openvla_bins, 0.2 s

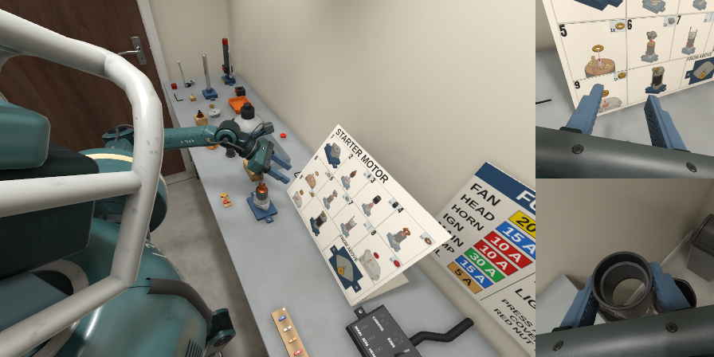R 411 468 221, 76 56 32, -21 69 -69, 55. L 56 -17 733, 79 51 34, -15 71 -69, 49. Base. Camera 673, 3 -70 -71

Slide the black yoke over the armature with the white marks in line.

128 128 128 128 128 128 110 128 128 128 128 128 128 114 126 140 128
